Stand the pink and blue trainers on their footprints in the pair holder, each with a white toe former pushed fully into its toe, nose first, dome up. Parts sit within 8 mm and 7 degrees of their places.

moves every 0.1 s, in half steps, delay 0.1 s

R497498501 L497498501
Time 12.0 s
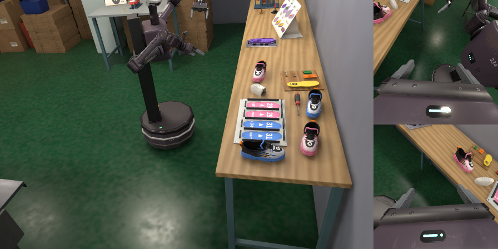C537 R499716735572564527556470423110e389716720 L506693854483565426402486511110e454676945

R497494501 L497494501
R499480502e501482498 L497480501e500482500
R498464503e501464498 L498464503e500466500
R496450502e504456498 L496452502e501456498
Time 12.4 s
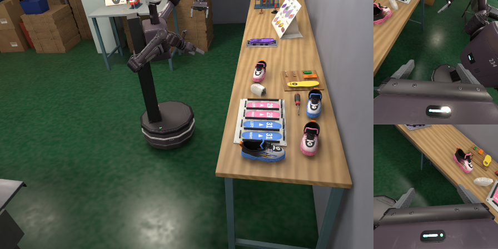C537 R500713735572564527556470423110e389714720 L506690854483565426402486511110e454674945

R496450502e504456498 L496452502e501456498
R499452502e504454498 L497452501e501454498
R499454502e501456498 L497456501e501456498
R497460501e500460500 L497460501e500460500
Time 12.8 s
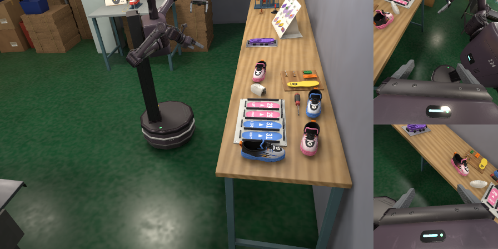C537 R500703735572564527556470423110e389704720 L506680854483565426402486511110e454664945

R497464501e499462502 L498464503e500462500
R497472501e496468502 L498474503e500468504
L497488501e502484504
L497498501
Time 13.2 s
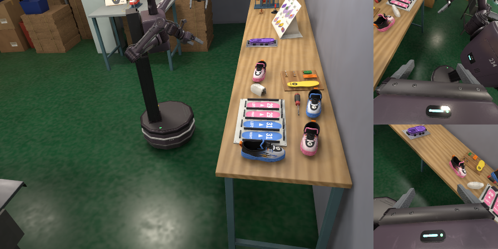C537 R499696735572564527556470423110e389696720 L506673854483565426402486511110e454656945

hold
hold
hold
B500499499
B503494493
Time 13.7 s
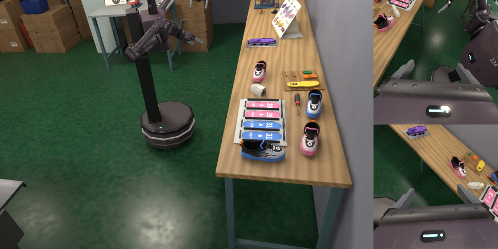C537 R500696735572564527556470423110e389696720 L506673854483565426402486511110e454655945

B508486481
B514476468
B518466457
B522458448
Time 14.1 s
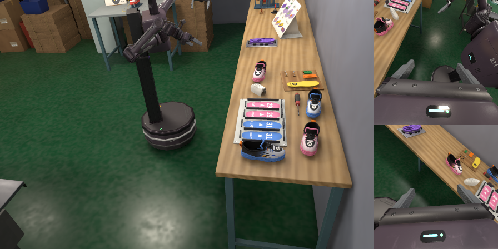C537 R498695727573564522551469420110e387695716 L511673845479564426402486516110e464655937

B525452439
B527447432
B528443427
B529441426
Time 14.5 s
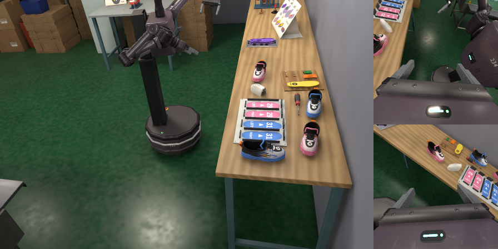C537 R491696692576564509536470412110e379695703 L526673806466564432407486534110e496655906

B529441426
B528443427
B526447431
B524451438
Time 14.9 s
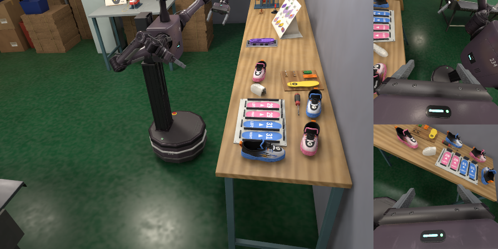C537 R473696652576564492515470406110e367696689 L533673755451565442417486554110e526655860

B521458446
B518466456
B514475467
B509484479
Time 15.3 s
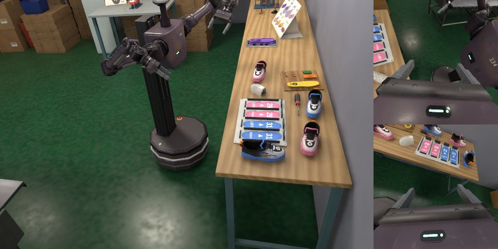C537 R453697626574564479499470405110e355696681 L530673717442565451427486567110e542655823

B504493490
B505498494
B511497488
B520493476
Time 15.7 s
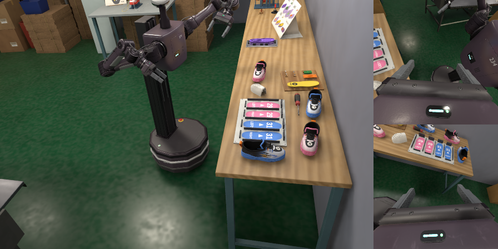C537 R448696621573564476495470405110e353696679 L528673709440565453430486570110e545656813

B529488465
B536485457
B543482450
B547480443
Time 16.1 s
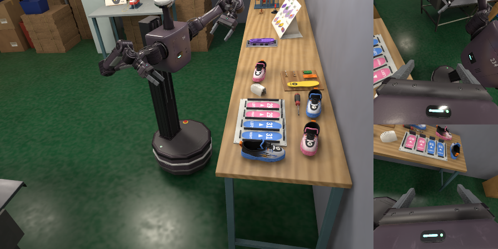C537 R443696611570564468485470406110e354695677 L532673691436565459437486577110e558655791

B551478438
B554477434
B556476433
B555476432
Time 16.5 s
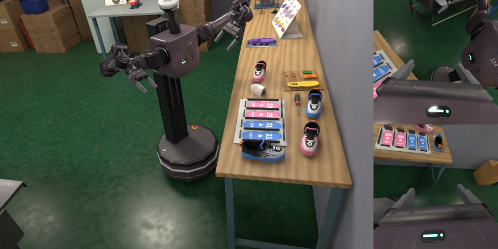C537 R431696592563564456468470410110e355695675 L533673654429565472453486587110e577655749

B554476433
B552478436
B548480442
B543482448
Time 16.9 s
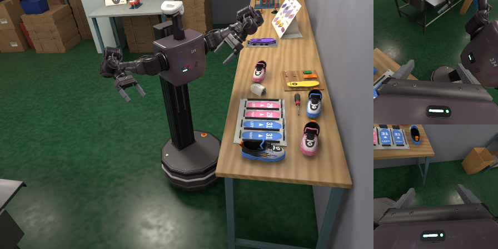C537 R413696575553564444450470419110e356696672 L525673615425565487472486595110e589655699

B537484455
B531487463
B523491472
B515495482
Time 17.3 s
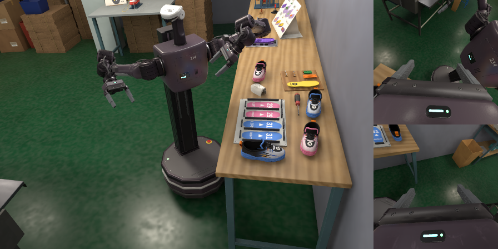C537 R399696566544564437439470426110e356696670 L516673589424565498485486598110e590655663

hold
hold
hold
hold
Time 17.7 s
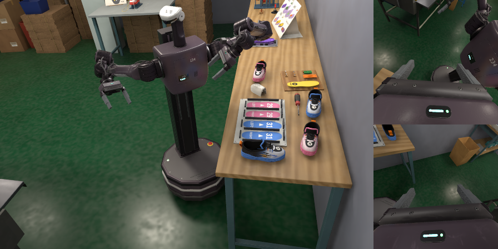C537 R396696564542564436437470428110e357696670 L513673584424565500489486598110e590656656

hold
hold
hold
hold
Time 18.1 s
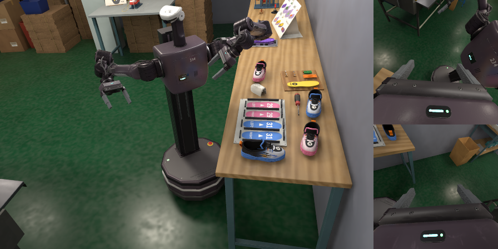C537 R396696564542564436437470428110e356695669 L513673584424565500488486598110e590655656

hold
hold
L511504504500498500486
L525510505500494500500
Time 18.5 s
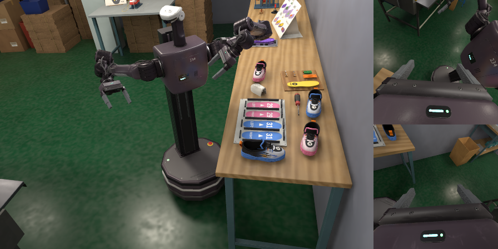C537 R396696565542564436437470428110e356696669 L513673585424565500488486598110e590655656

L548518509498490499500
L568528514498486499500
L587536517497482501500
L597540516496480500500
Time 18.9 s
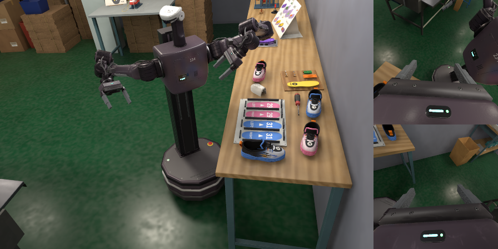C537 R396696564542564436437470428110e356696669 L523677586424565494481487597096e594659662

L601542516497478498500
L598542517498478499500
L598542517498478499500e512524560
L599542515498478496500e507516557
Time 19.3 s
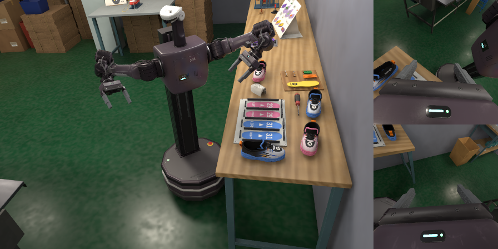C537 R396696565542564436437470428110e356696669 L545687589426564480465489593096e600667677

L599540515497478498500e505520549
L599542515498478499500e503522543
L599542515498478499500e501518539
L599540515497478498500
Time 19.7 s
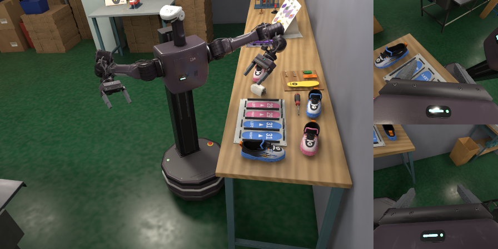C537 R396696565542564436437470428110e356695669 L567696593431565467450491586096e601671689

L598542517498478496500
L598542517499478497500
L599542515499478497500
L599542515499478497500
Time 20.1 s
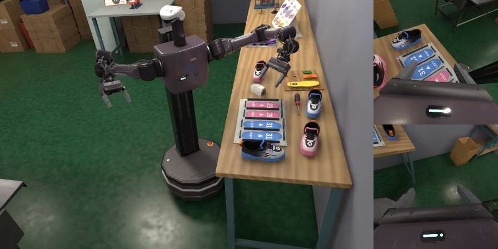C537 R396696565542564436437470428110e356695669 L589705596439565455436493577096e601676695

L599540515498478496500
L599540515498478496500
L599542515497478498500
L601542516498478499500
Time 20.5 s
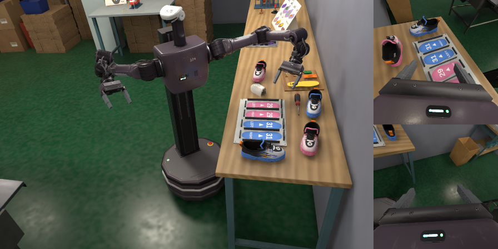C537 R396696565542564436437470428110e356695669 L611715600448565444424496565096e601680697

L600540518499478497500
L599540515498478496500e502494485
L599540515498478496500
L599536515498478496500
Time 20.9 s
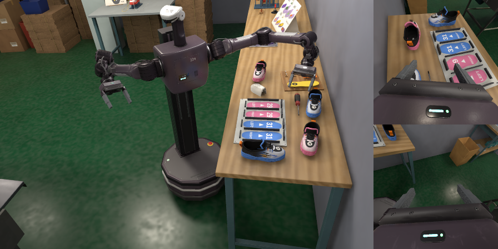C537 R396696565542564436437470428110e356695669 L634725604459564436414497552096e601679694

L589536514499480497500
L575530513499482497500
L552520509499488497500
L529510505498492499500
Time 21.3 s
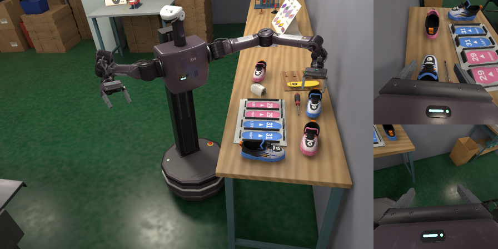C537 R396696565542564436437470428110e356695669 L654733607470564430408499539096e602679686

L512502502
hold
hold
hold
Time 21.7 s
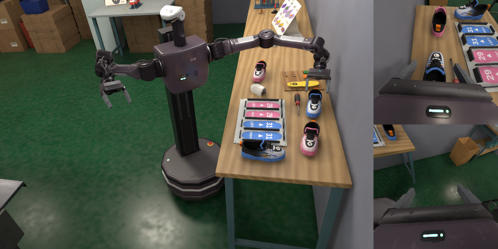C537 R396696565542564436437470428110e356696669 L659735608473564428406500535096e603680684

hold
hold
L496496500
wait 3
L497504501
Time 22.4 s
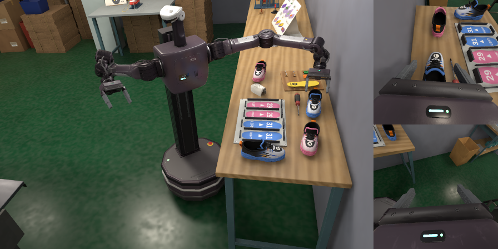C537 R396696565542564436437470428110e356695669 L658734608473564428406500535096e602680684

L497512498
L496526495
L493540492501498498500
L493548489
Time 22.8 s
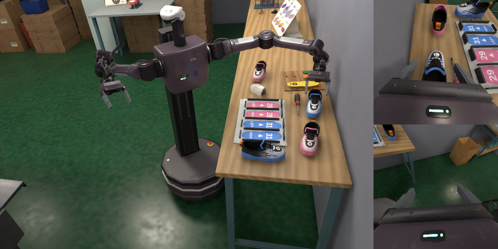C537 R396696565542564436437470428110e356695669 L658739607473564428406500535096e603681685

L493550489
L493544489
L493536489
L493526492
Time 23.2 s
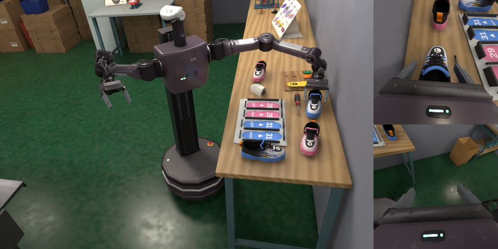C537 R396696565542564436437470428110e356695669 L657750604474565428406500535096e603686686

L494520494
L496512495
L498506496
hold
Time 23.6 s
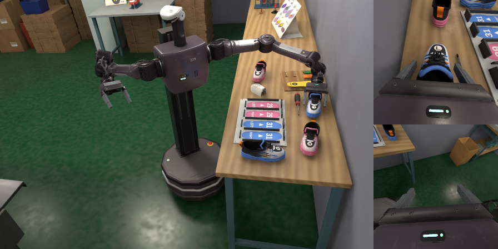C537 R396696565542564436437470428110e356695669 L656754602474565428406500535096e603688686

L497498501
L496498502500500500460
L499498502500500500460
L499498502500500500460
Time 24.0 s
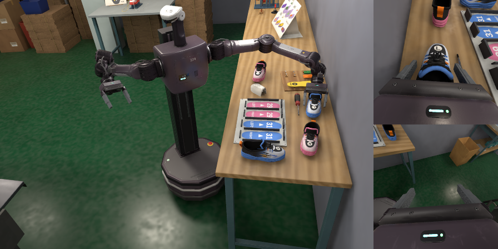C537 R396696565542564436437470428110e356696669 L656754602474565428406500534096e603688686

L497498501
hold
L497496501500500500460
L497496501500500500469
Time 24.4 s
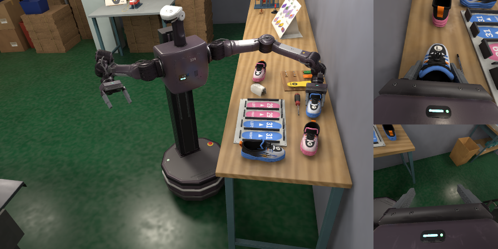C537 R396696565542564436437470428110e356696669 L656754602474565428406500534072e603688686

hold
hold
hold
hold
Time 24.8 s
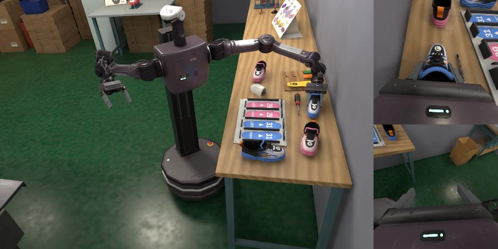C537 R396696565542564436437470428110e356695669 L656754602474565428406500534058e603688686

hold
hold
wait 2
L499490502
L499478502
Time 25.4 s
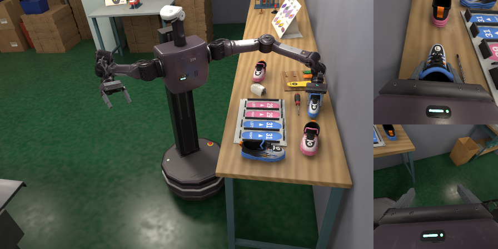C537 R396696565542564436437470428110e356695669 L656754602474565428406500534053e603688686

L497458501
L496442502500498500500
L495436509498492499500
L493442517500486500500
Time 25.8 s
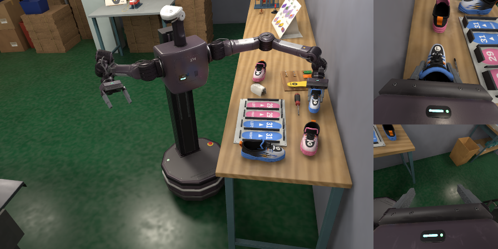C537 R396696565542564436437470428110e356696669 L656745602475565428406500533053e603685687

L492454526500478500500
L491466532500472500500
L491472536500468500500
L491474536500468500500
